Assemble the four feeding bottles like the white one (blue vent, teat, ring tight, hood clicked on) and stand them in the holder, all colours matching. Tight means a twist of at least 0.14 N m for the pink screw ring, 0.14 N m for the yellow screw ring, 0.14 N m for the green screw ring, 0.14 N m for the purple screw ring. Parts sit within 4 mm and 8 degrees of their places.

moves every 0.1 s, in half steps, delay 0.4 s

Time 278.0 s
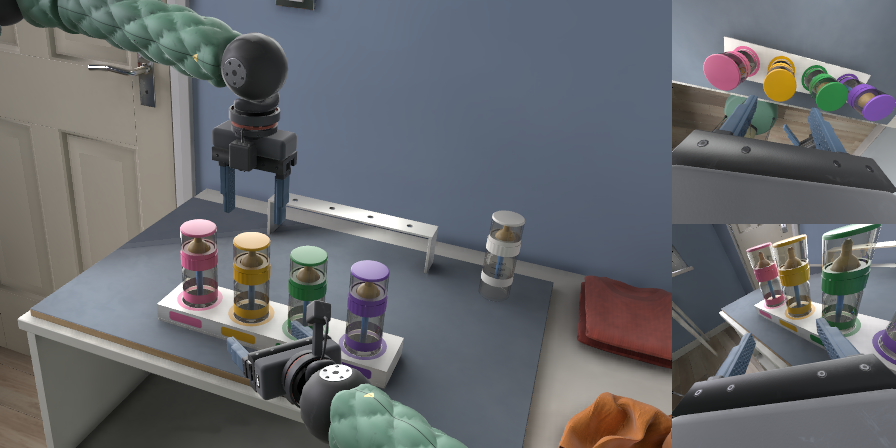C527 R485646444452522585587500549086e568603288 L478613471500600500594500465071e367546527

L500488494
L498494496
hold
hold
L496496500
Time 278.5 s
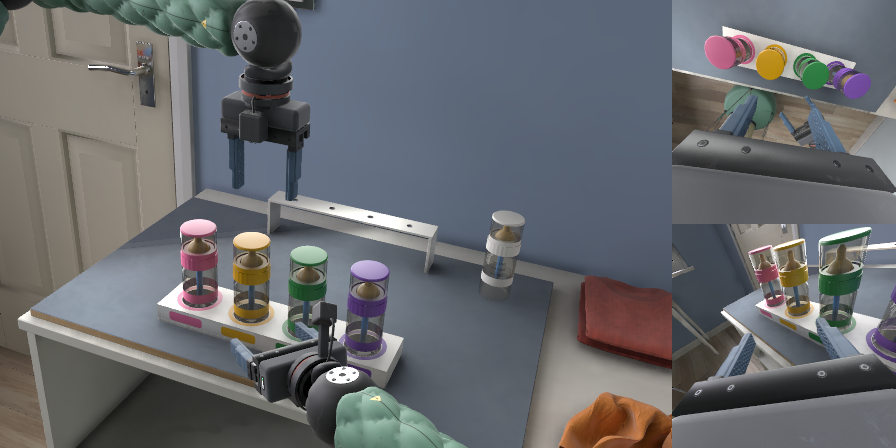C527 R487645441452522585587500549086e567602285 L483600464500600500594500465071e371540523

hold
hold
hold
hold
hold
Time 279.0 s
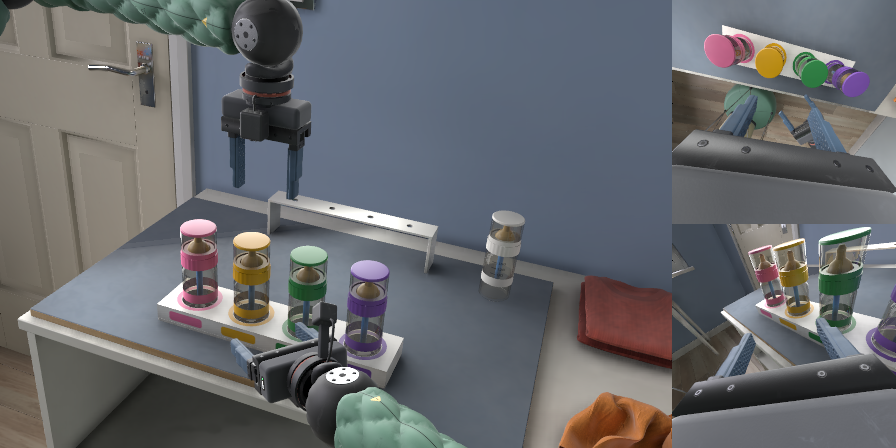C527 R487645441452522585587500549086e567602285 L483599463500600500594500465071e372540523

hold
hold
hold
hold
hold
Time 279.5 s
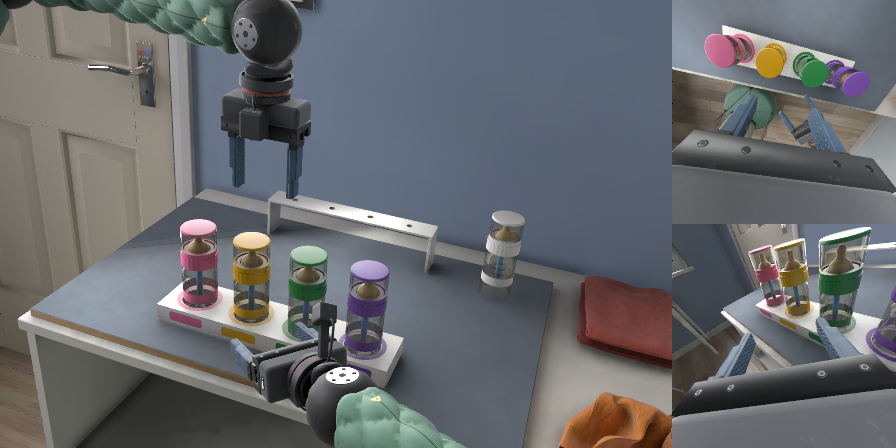C527 R487645441452522585587500549086e567602285 L483599463500600500594500465071e372540523

done
